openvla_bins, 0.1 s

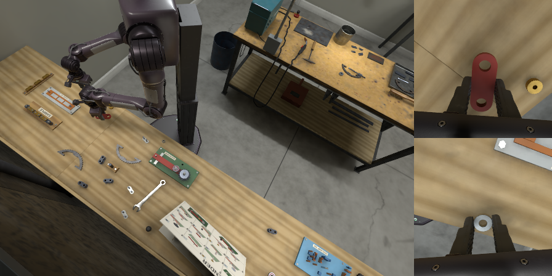R -738 -298 1268, -11 42 90, -98 -19 -3, 24. L -609 -131 1207, -12 42 90, -7 -91 41, 31. Base. Camera 1967, 11 -42 -90

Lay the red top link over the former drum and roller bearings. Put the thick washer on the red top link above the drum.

129 123 118 128 128 128 43 135 123 121 125 138 151 59 128 128 128
